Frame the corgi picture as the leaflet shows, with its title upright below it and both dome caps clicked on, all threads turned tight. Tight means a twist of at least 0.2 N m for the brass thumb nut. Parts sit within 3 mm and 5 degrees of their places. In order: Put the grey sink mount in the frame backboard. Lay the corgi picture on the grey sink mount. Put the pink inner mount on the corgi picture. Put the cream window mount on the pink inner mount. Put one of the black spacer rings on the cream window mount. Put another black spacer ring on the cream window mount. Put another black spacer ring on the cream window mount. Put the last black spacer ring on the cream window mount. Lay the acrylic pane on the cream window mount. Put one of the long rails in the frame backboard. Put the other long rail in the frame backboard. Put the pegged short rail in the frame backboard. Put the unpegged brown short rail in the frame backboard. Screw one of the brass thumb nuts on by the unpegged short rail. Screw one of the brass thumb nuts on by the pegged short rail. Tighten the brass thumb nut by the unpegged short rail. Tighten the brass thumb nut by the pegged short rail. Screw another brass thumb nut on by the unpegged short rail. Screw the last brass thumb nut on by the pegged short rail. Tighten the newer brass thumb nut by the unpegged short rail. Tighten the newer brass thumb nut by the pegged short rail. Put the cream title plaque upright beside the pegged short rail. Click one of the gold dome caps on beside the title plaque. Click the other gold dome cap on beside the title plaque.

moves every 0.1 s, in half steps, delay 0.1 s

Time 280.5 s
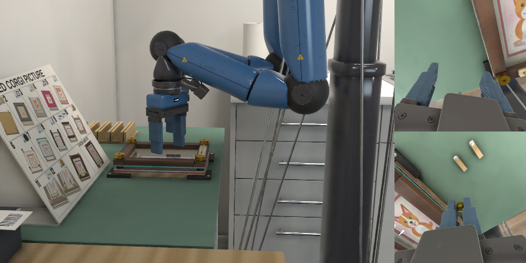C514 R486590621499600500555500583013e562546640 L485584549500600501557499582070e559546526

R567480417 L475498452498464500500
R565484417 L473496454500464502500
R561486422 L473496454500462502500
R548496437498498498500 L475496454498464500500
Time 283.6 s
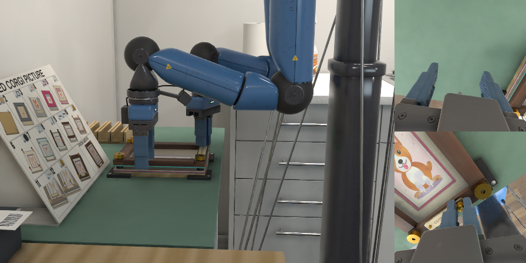C514 R506594596500600500554500584013e566545648 L474586529500600500507500600070e552546530

R500500500500500500500
hold
hold
hold
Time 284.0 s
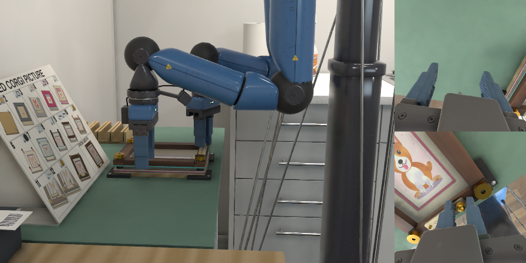C514 R506594596499600500554500584024e566545648 L474586529500600500507500600070e552546530

R500496500
R498482500
R490468505500498500506
R461468515500494500500
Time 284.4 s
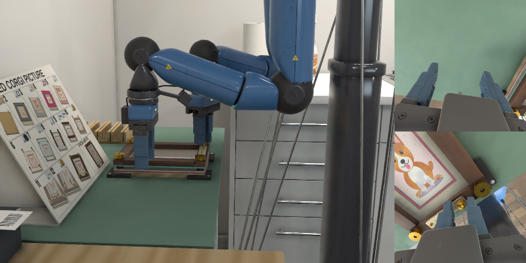C514 R506591596500600500554500584024e566545648 L474586529500600500507500600070e552546530

R432478525500490500500
R414490532500486500500
R406500536500484500500
R402504537502484500500
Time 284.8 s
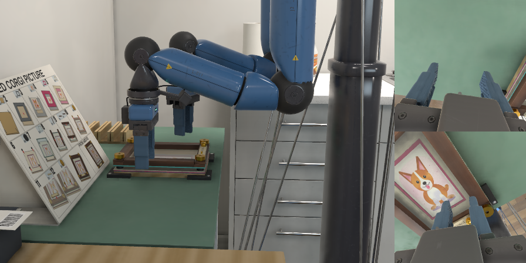C514 R490587602500600500546500589030e560546641 L474586529500600500507500600070e552546530

R402504537502484500500
R402504537500484502500
R402504537500484502500
R402504537502484500500
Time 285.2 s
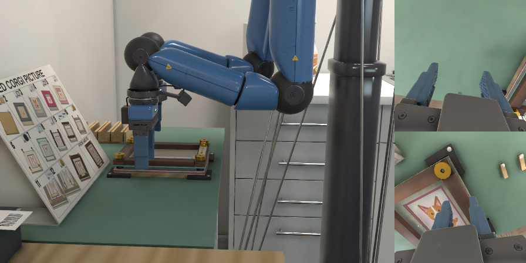C514 R469588610500600500535500594030e545546635 L474586529500600500507500600070e552546530

R402504537502484500500
R402504537500486502500
R402502537500486502500
R402502537500484502500
